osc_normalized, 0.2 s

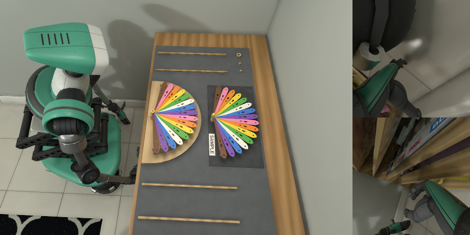R 380 -88 302, -20 98 -5, 92 17 -35, 33, tips 15 23 125, 24 71 125, 6 70 126, -10 40 66, -21 39 60. L 253 348 79, 53 62 -58, 2 68 73, 96, tips 15 36 107, 23 -130 107, 2 -130 108, -13 -131 104, -31 -125 83. Base. Camera 521 -786 1768, 6 52 -85, 99 -12 -1

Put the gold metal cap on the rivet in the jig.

[0.000, 0.000, 0.000, 0.000, 0.000, 0.000, 0.32, 0.000, 0.000, 0.000, 0.000, 0.000, 0.000, 0.000, 0.000, 0.000, 0.000, 0.000, 0.000, 0.000, 0.000, 0.000, 0.003, 0.000, 0.011, 0.000, 0.000, 0.000, -1.00, 0.000, 0.000, 0.000, 0.000, 0.000, 0.000, 0.008, 0.004, -0.003, 0.000, 0.000, 0.000, 0.000, 0.000, 0.000, 0.000, 0.000, 0.000]
